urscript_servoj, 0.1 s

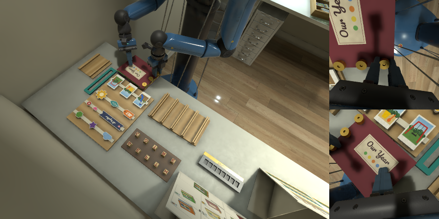R joints -1 -28 122 25 -77 121, 318 -117 43, 26 42 -87, 85 -53 0, 0. L joints -45 -16 118 0 -103 125, 261 34 41, 0 1 -100, -98 17 0, 23. Torso joints 726. Base. Camera 729 433 788, -39 -25 -89, -67 74 8
servoj([-0.0218, -0.4945, 2.1280, 0.4430, -1.3513, 2.1113]) # right
rq_move(255) # right
servoj([-0.7919, -0.2710, 2.0612, -0.0065, -1.7920, 2.1873]) # left
rq_move(192) # left
set_torso([0.726])
set_base([0.000, 0.000, 0.0000])

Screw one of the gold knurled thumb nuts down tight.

servoj([-0.0239, -0.4912, 2.1123, 0.4412, -1.3423, 2.1093]) # right
servoj([-0.7914, -0.2725, 2.0629, -0.0063, -1.7891, 1.6896]) # left
rq_move(254) # left
set_base([0.000, 0.000, 0.0002])
